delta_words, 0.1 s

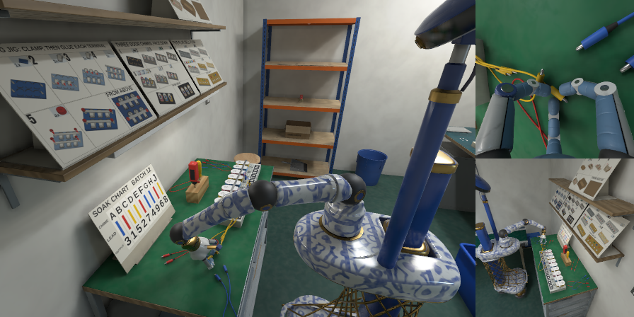R -116 832 770, 34 86 38, -58 51 -64, 16, tips 0 -15 132, 15 7 132, -15 7 132. Base. Camera 837, 0 43 90, 100 0 0

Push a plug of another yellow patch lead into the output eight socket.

R right 2 down 5 away 2 tipaway 0 close 5t500499500i496499501m505499500 B500500500
